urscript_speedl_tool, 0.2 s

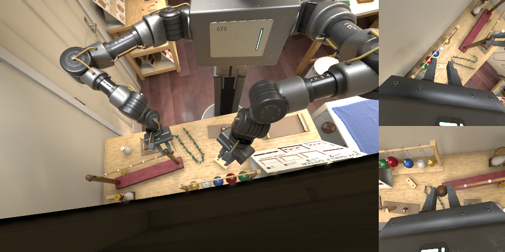R -217 784 202, 13 90 -42, -95 0 -31, 25. L 37 649 131, -33 91 -27, -64 0 77, 26. Base. Camera 1104, -13 92 38, 99 14 0

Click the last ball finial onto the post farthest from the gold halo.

speedl(in_tool([-0.001, 0.002, 0.004, 0.00, 0.00, 0.00]), a=5) # right
rq_move(254) # right
speedl(in_tool([0.000, 0.000, 0.000, 0.00, 0.00, 0.00]), a=5) # left
rq_move(196) # left
set_base([0.000, 0.000, 0.00])
